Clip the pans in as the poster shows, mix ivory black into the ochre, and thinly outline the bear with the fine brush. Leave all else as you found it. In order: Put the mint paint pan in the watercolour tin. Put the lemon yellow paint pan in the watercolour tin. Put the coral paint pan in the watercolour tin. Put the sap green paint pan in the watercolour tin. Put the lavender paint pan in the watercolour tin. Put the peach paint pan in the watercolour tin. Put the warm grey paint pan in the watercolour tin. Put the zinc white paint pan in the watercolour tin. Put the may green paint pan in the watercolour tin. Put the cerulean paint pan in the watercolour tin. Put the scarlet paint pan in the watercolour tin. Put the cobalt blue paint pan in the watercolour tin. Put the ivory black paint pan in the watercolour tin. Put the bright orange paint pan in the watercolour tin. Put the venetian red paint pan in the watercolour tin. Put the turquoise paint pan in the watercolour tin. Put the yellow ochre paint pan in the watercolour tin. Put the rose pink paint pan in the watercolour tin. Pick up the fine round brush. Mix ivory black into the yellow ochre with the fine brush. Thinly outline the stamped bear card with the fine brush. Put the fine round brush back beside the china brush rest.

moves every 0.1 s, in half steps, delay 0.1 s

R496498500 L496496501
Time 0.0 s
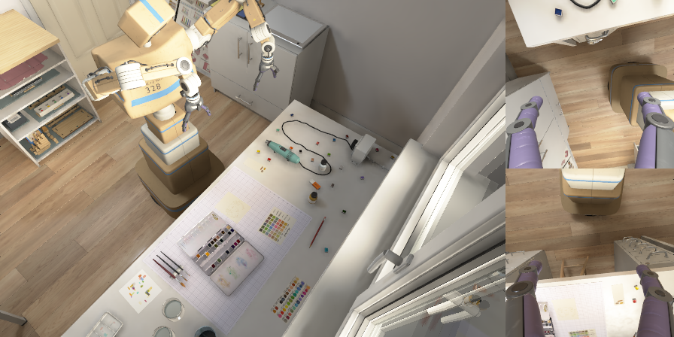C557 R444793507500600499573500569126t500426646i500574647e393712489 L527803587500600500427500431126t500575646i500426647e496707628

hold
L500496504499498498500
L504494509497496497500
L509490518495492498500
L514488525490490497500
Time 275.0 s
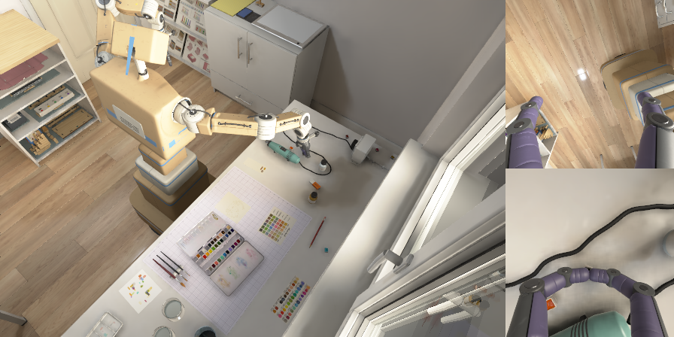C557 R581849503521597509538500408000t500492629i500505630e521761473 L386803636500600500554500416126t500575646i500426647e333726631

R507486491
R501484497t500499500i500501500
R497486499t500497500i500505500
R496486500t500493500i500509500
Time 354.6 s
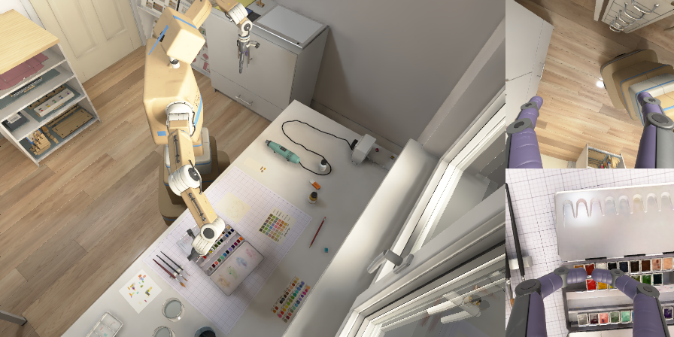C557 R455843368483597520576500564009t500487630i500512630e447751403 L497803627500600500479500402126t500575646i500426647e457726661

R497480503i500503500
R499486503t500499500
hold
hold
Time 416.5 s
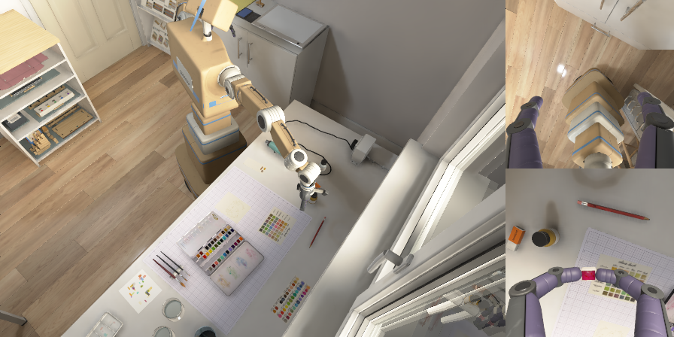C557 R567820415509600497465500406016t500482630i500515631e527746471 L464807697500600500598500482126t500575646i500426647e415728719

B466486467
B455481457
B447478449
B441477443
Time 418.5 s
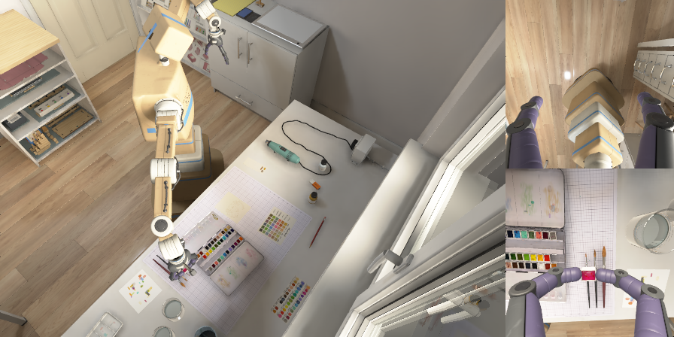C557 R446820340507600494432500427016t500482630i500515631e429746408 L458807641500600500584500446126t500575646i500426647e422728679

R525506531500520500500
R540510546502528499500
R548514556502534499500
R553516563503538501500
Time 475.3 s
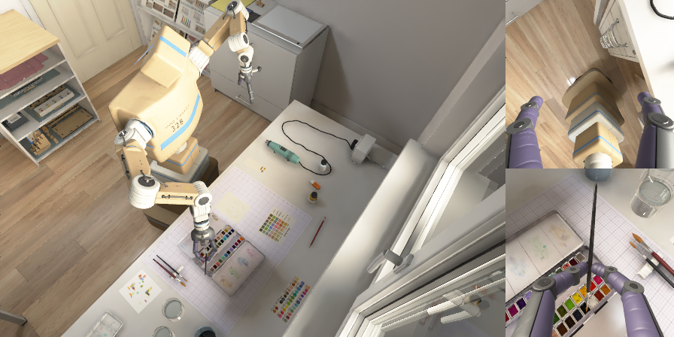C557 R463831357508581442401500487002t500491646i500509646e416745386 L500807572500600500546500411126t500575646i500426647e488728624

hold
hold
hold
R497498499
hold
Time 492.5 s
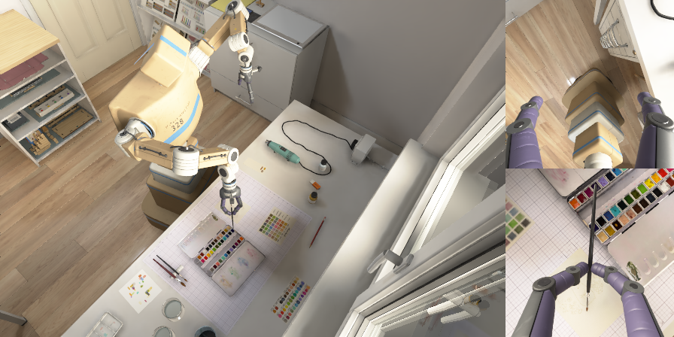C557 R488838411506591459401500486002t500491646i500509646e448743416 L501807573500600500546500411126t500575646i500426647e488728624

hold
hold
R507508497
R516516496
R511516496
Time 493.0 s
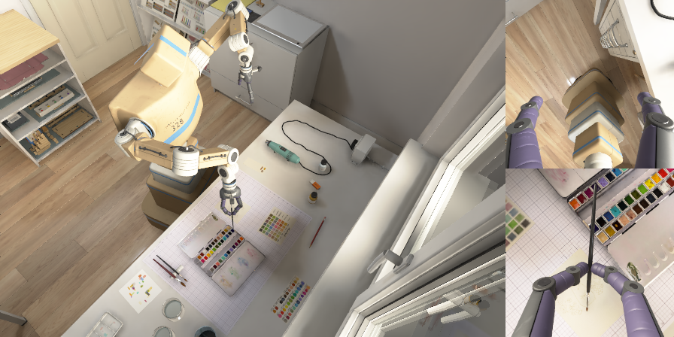C557 R488838411506591459401500487002t500491646i500509646e448743416 L500807573500600500546500411126t500575646i500426647e488728624

R503510497
hold
hold
hold
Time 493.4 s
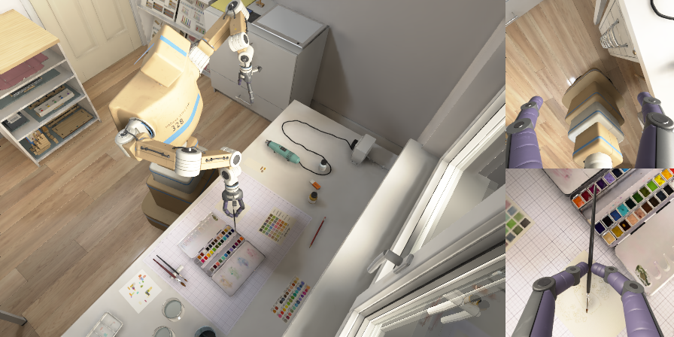C557 R490841410505591459401500487002t500491646i500509646e449746417 L501807573500600500546500411126t500575646i500426647e488728624

R502498495
R508498493
R509498490
R508498488
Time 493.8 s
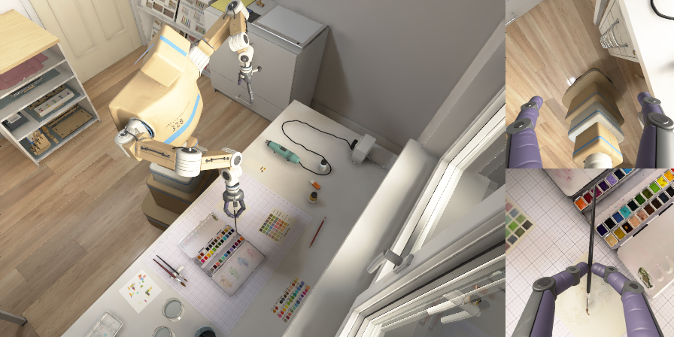C557 R491841410506591460401500487002t500491646i500509646e449746417 L501807573500600500546500411126t500575646i500426647e488728624

R508498488
R508498488
R508496488
R507496486
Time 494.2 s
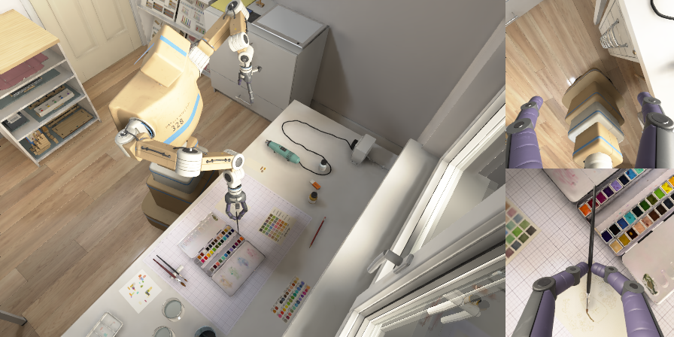C557 R493841407505591460401500487002t500491646i500509646e450747418 L501807573500600500546500411126t500575646i500426647e488728624

R507498486
R506498489
R506498489
R504498490
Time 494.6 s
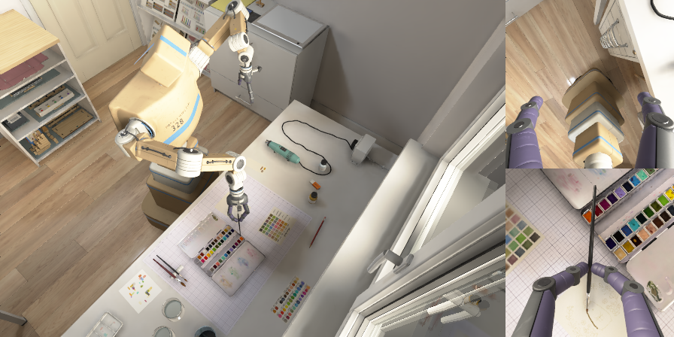C557 R496841405505591460401500486002t500491646i500509646e450747418 L501807573500600500546500411126t500575646i500426647e488728624

R503498490
R501498493
R500498494
R496498495
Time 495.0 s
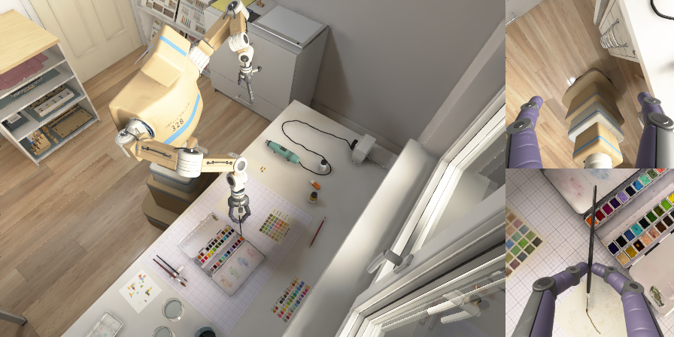C557 R497841403505591460401500486002t500491646i500509646e450748418 L501807573500600500546500411126t500575646i500426647e488728624

R492498497
R490496497
R490496496
R491498495
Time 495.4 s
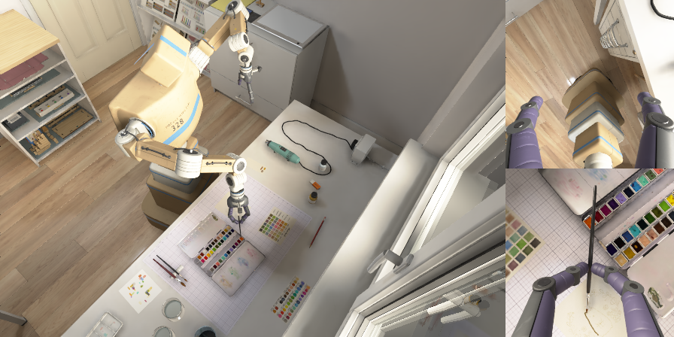C557 R496841403506591459401500486002t500491646i500509646e449748417 L501807573500600500546500411126t500575646i500426647e488728624

R493498494
R493498492
R494498491
R497498493
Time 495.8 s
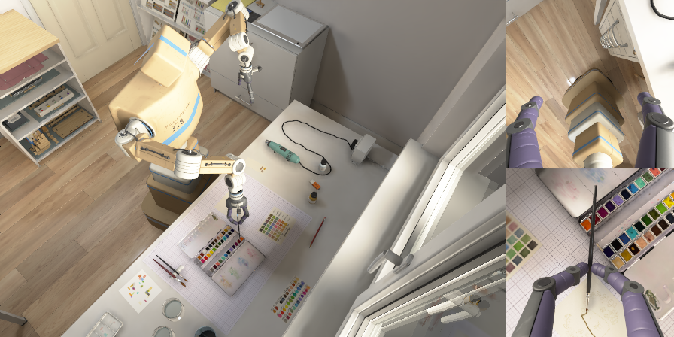C557 R495841401506591460401500486002t500491646i500509646e449747416 L501807573500600500546500411126t500575646i500426647e488728624

R498498494
R494498496
R492498497
R491496499
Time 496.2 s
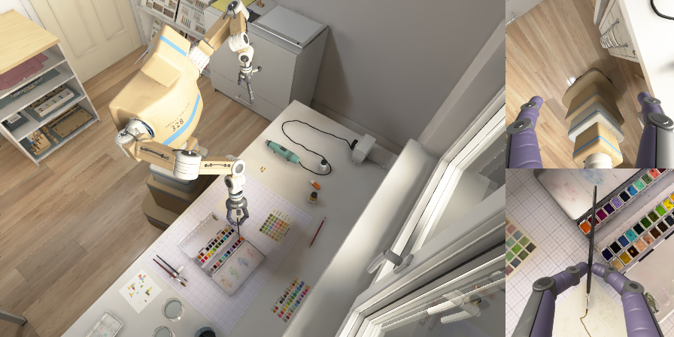C557 R494841400505591459401500486002t500491646i500509646e448747415 L501807573500600500546500411126t500575646i500426647e488728624

R488496503
R485496506
R487494505
R491490506
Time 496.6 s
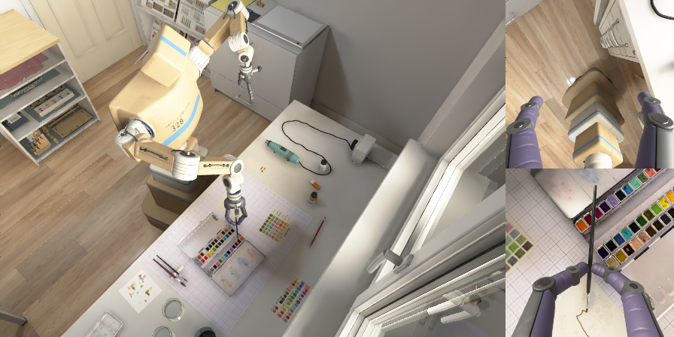C557 R493841401506591459401500486002t500491646i500509646e447747414 L501807573500600500546500411126t500575646i500426647e488728624

R495488509
R493490516i500492497
R490492530
R488494539
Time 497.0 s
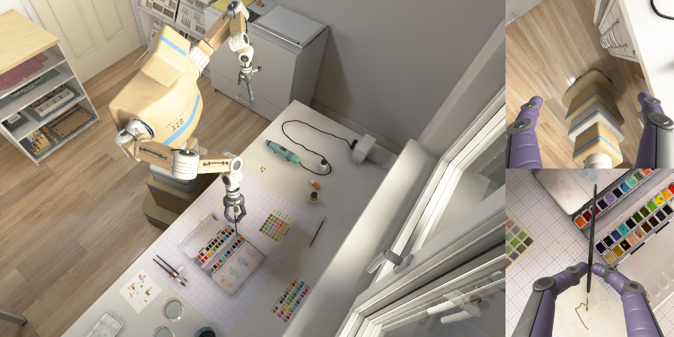C557 R492839403506591459401500486002t500491646i500509646e447745414 L501807573500600500546500411126t500575646i500426647e488728624

R487498538e510496520
R490500528e509498516
R493500514e506502509
Re501500502
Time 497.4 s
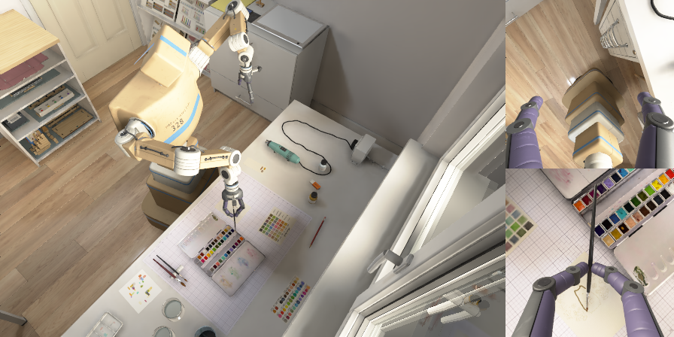C557 R490839410506591459401500486002t500491646i500509646e448744417 L501807573500600500546500411126t500575646i500426647e488728624

R497498499
hold
hold
R500502500
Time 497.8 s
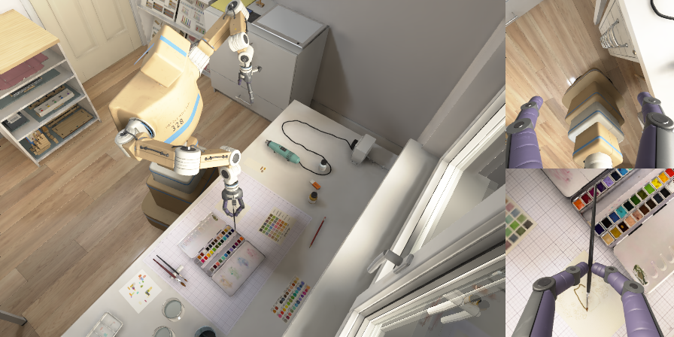C557 R490839411506591459401500486002t500491646i500509646e449744417 L501807573500600500546500411126t500575646i500426647e488728624

R502506499
R500508500
R499506498
hold
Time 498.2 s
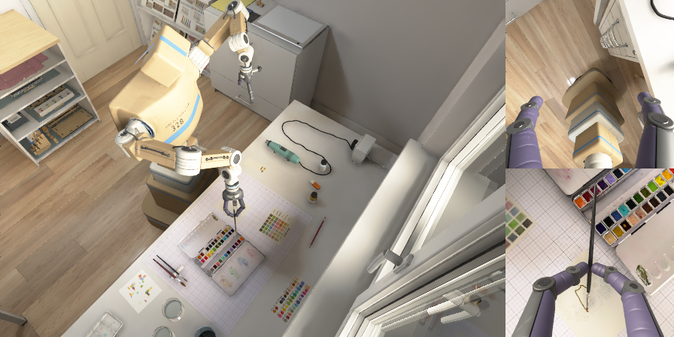C557 R490841411506591459401500487002t500491646i500509646e449745418 L501807573500600500546500411126t500575646i500426647e488728624

hold
hold
R491498499
R487498501
R487498501
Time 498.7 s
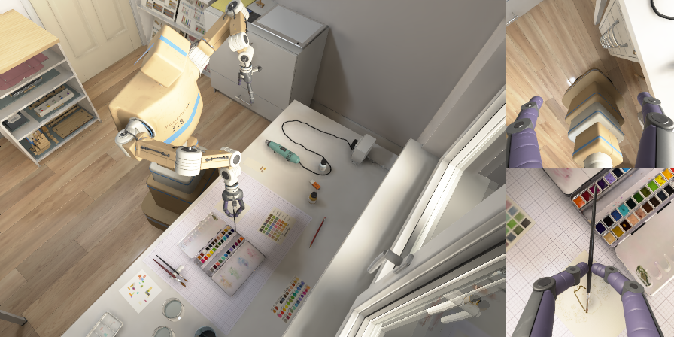C557 R490841410506591459401500486002t500491646i500509646e449745418 L501807573500600500546500411126t500575646i500426647e488728624

R489498500
R489496500
R492496501
R494498500
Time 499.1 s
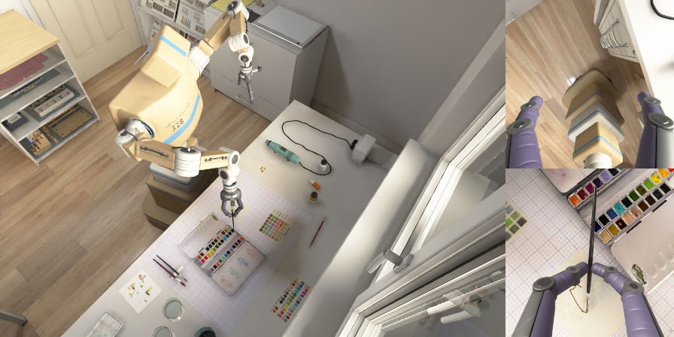C557 R488841411506591459401500486002t500491646i500509646e448745416 L501807573500600500546500411126t500575646i500426647e488728624

R493498499
R494498496
R496498495
R495498493
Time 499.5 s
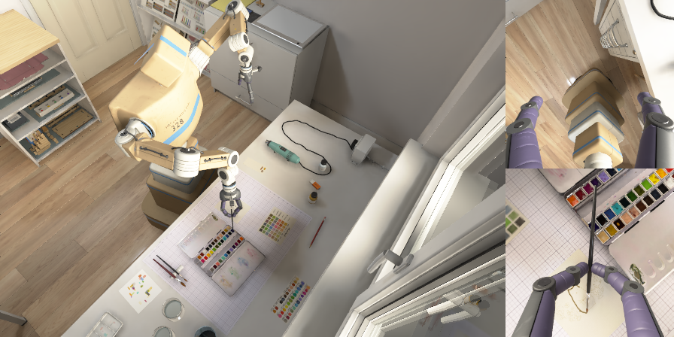C557 R488841410506591459401500486002t500491646i500509646e448745416 L501807573500600500546500411126t500575646i500426647e488728624

R491498495
R491498493
R490498491
R489498489
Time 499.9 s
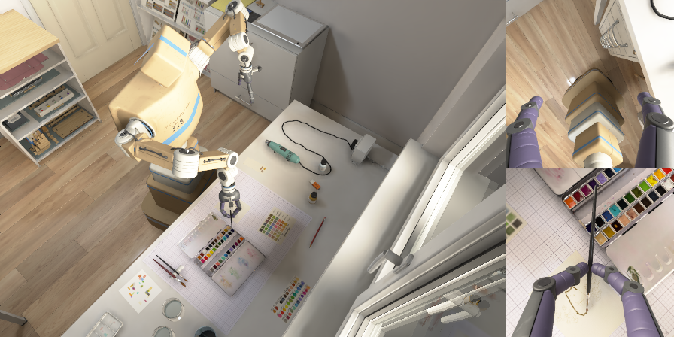C557 R486841409506591459401500486002t500491646i500509646e447745415 L500807573500600500546500411126t500575646i500426647e488728624

R492496490
R492496490
R494498490
R493498492
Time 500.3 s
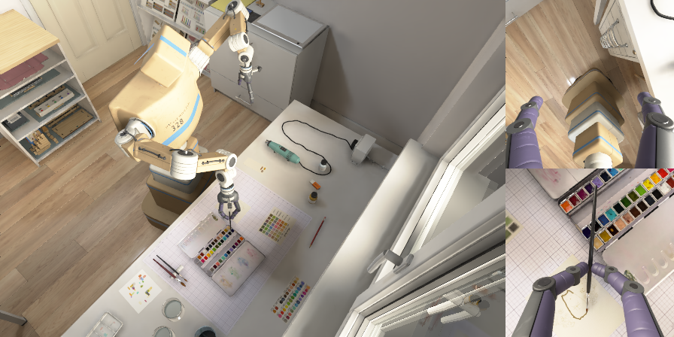C557 R485841407506591459401500486002t500491646i500509646e446744413 L501807573500600500546500411126t500575646i500426647e488728624

R492498497
R495498498
R497498497
R499498496
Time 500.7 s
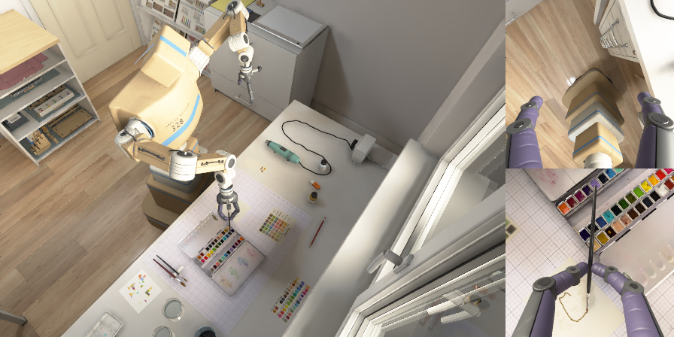C557 R485841407506591459401500486002t500491646i500509646e446744412 L500807573500600500546500411126t500575646i500426647e488728624

R500498496
R501498493
R500498494
R501498491
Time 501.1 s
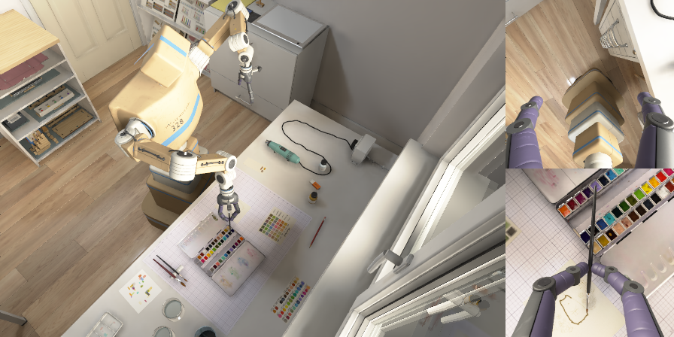C557 R485841405506591459401500487002t500491646i500509646e446744412 L501807573500600500546500411126t500575646i500426647e488728624

R501498493
R503498492
R506498493
R510498492
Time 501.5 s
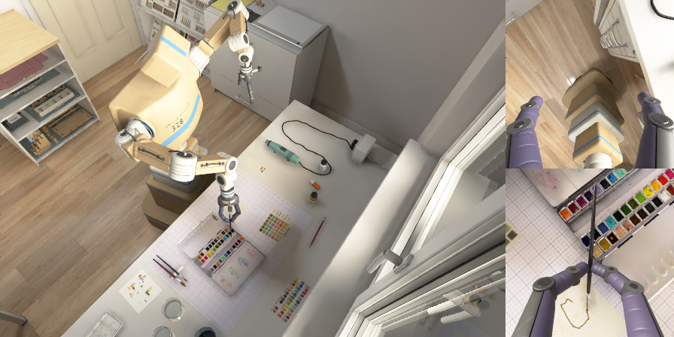C557 R486841404505591460401500487002t500491646i500509646e445745412 L500807573500600500546500411126t500575646i500426647e488728624

R512496493
R512496493
R510498492
R510498492
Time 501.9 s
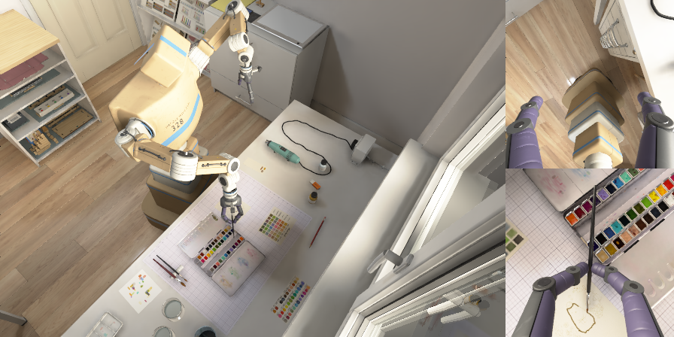C557 R489841403505591460401500486002t500491646i500509646e446745412 L501807573500600500546500411126t500575646i500426647e488728624

R512498491
R512498493
R512498493
R507494497
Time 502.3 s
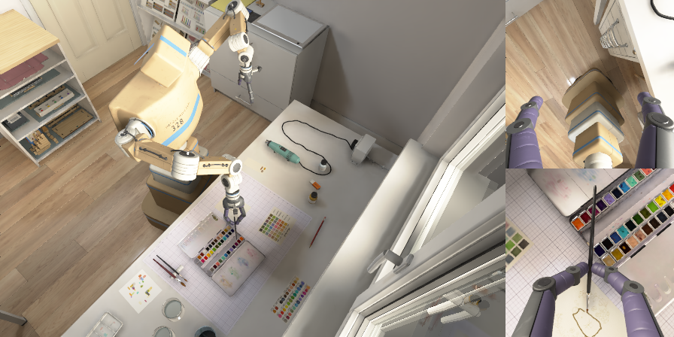C557 R492841401505591460401500487002t500491646i500509646e447746413 L501807573500600500546500411126t500575646i500426647e488728624

R501490502
R497484508
R493484516
R488484530
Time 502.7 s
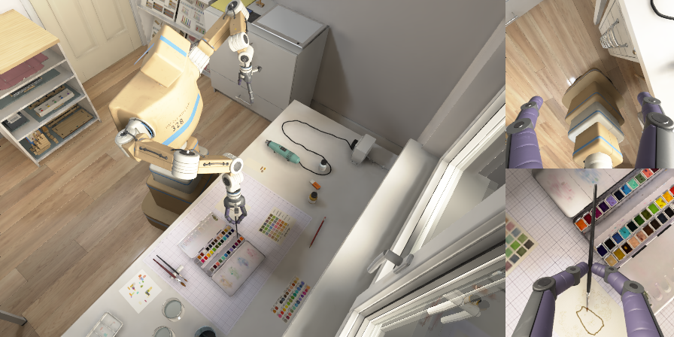C557 R492839402506591460401500487002t500491646i500509646e447745414 L500807573500600500546500411126t500575646i500426647e488728624

R484484541
R485488538
R490494528
R493498516
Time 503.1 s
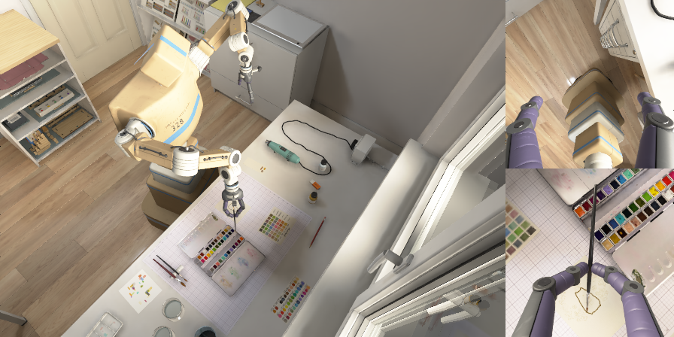C557 R490837410506591459401500486002t500491646i500509646e448743417 L500807573500600500546500411126t500575646i500426647e488728624

hold
hold
hold
R497474497500502500500
R493448488498504501500
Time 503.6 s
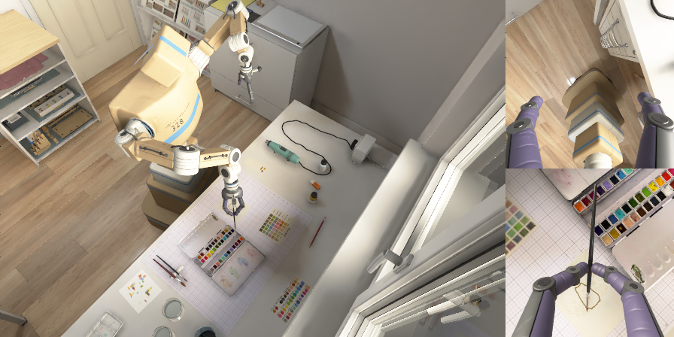C557 R490837411506591459401500486002t500491646i500509646e448743417 L501807573500600500546500411126t500575646i500426647e488728624

R479432463494508502500e481456495
R464436437493512503500e471450488
R453454413491514504500e464458475
R445472401491514504500
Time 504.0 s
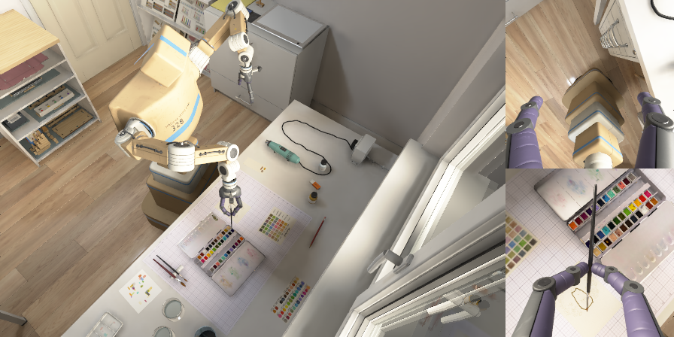C557 R486826404503590456400499492002t500491646i500509646e444735415 L501807573500600500546500411126t500575646i500426647e488728624

R441482396491514504500
R444484397491514504500
R443484396488514503500
R445484399488512503500
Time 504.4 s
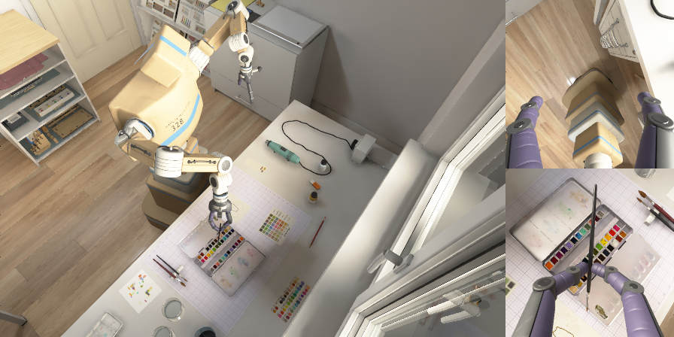C557 R474821380495587450400496503002t500491646i500509646e433731404 L500807573500600500546500411126t500575646i500426647e488728624

R442484398488512503500
R443484400488512503500
R443484396486514501500
R444484397486514501500
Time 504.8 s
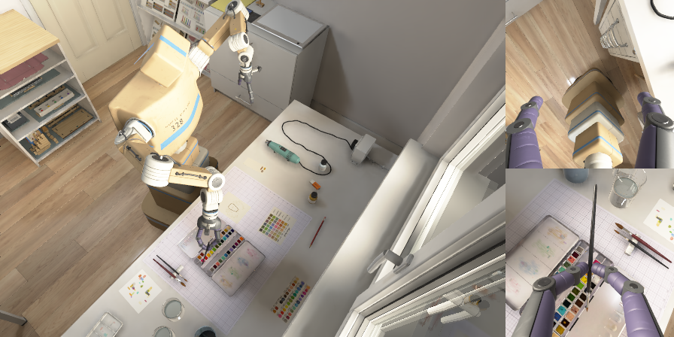C557 R464818362490583445401495511002t500491646i500509646e427732398 L500807573500600500546500411126t500575646i500426647e488728624

R445484399487512501500
R443484396487512501500
R442486398486512501500
R443484400486512501500
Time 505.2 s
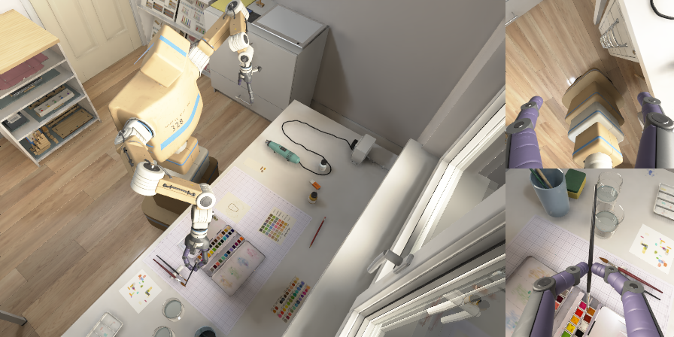C557 R453816340483578440402495521002t500491646i500509646e419735392 L500807572500600500546500411126t500575646i500426647e488728624

R444482397486512501500e475538475
R446482397486510501500e478544477
R445484399485510500500e483546479
R445484399485510500500e491548484
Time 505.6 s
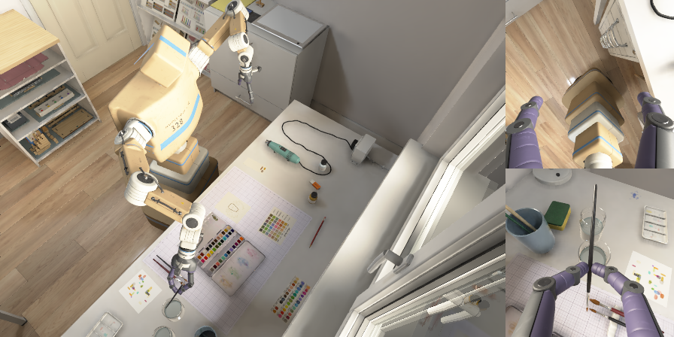C557 R441813319477572435404496529002t500491646i500509646e414742386 L500807572500600500546500411126t500575646i500426647e488728624

R447492400485510500500e509556490
R451504410485510500500e519560499
R473530455487506501500e510556498
R498552501e500544494
